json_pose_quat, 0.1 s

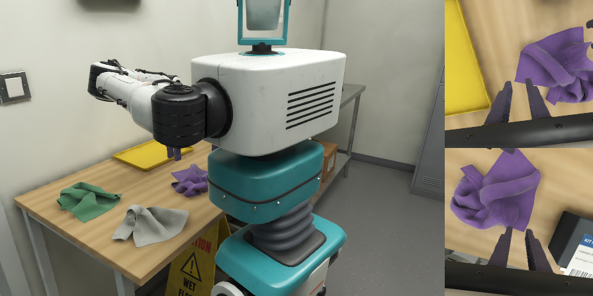R 352 -127 71, 0 0 -100, 37 -93 0, 27. L 493 -35 71, 0 0 -100, -99 -11 0, 28. Base. Camera -396 549 536, 68 -63 -38, -68 -73 -1
{"right": {"position": [0.352, -0.127, 0.071], "rotation": [0.000, 0.983, 0.186, 0.000], "gripper": 0.027}, "left": {"position": [0.493, -0.035, 0.071], "rotation": [0.001, -0.744, 0.668, 0.002], "gripper": 0.028}, "base": [0.000, 0.000, 0.000]}

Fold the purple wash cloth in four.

{"right": {"position": [0.352, -0.128, 0.061], "rotation": [0.000, 0.989, 0.147, 0.000]}, "left": {"position": [0.491, -0.033, 0.061], "rotation": [0.002, -0.711, 0.703, 0.002], "gripper": 0.025}}
